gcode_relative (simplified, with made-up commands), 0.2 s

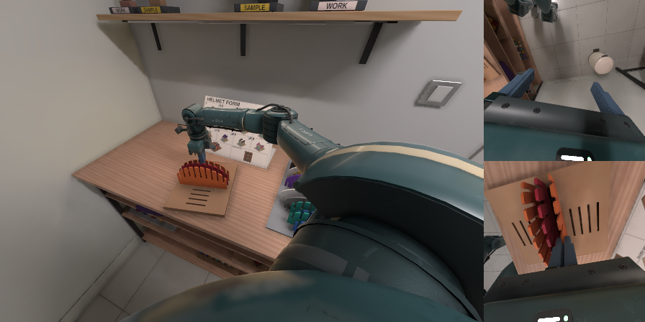R 583 -322 127, 0 0 -100, 60 -80 0, 3. L 269 331 458, 1 0 -100, 0 100 0, 110. Base. Head -45 41. Camera 88 -59 584, 54 -54 -65, -71 -71 0

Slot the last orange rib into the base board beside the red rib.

T1 G91 G1 X0.6 Y-0.3 Z7.2 A-0.2 B-0.4 C0.0 S12.8
